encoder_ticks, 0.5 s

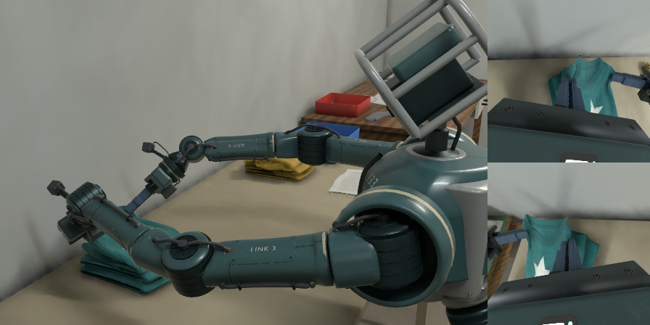R joints 89 15 -93 42 -63 41 -6, 738 -57 119, 52 57 -64, 46 -81 -36, 3. L joints 78 17 -61 42 89 -52 -6, 745 100 117, 53 -56 -63, -43 -82 37, 3. Torso joints 281. Base. Camera -121 1067 676, 42 -86 -30, -90 -44 0
3057,2223,989,2526,1330,2516,1983,3,2931,2241,1350,2522,3065,1454,1984,3,281,0,0,2048

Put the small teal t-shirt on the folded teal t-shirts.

3050,2218,982,2520,1325,2500,2007,3,2928,2234,1344,2513,3052,1468,2011,3,281,0,0,2048
